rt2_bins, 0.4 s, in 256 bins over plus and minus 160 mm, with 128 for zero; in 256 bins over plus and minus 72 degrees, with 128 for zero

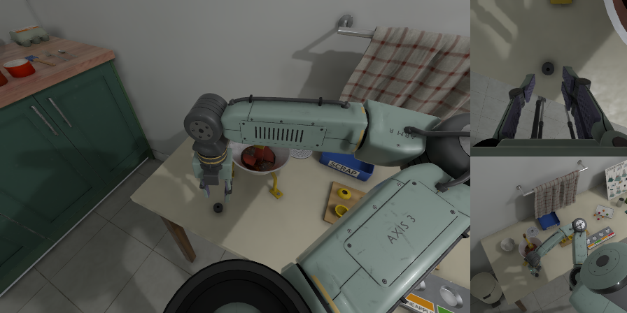R 530 60 92, 1 0 -100, -1 -100 0, 43. Base. Camera 235 2 555, 68 2 -73, 3 -100 0

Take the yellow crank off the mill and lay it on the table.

0 149 109 193 128 128 115 163 128 128 128
